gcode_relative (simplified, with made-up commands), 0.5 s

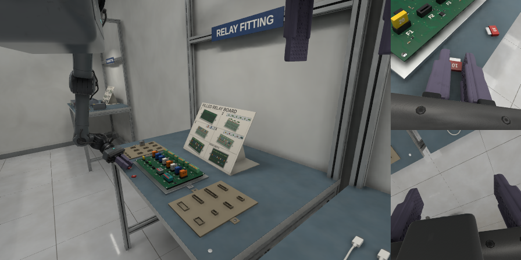R 329 -360 462, 0 0 -100, 0 -100 0, 94. L 99 460 13, 62 -61 -50, -70 -71 0, 18. Base. Camera 115 -525 443, 31 91 -28, 94 -34 -4

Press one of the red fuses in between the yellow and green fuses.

T2 G91 G1 X26.6 Y22.9 Z37.9 A0.1 B12.2 C2.1 S0.0
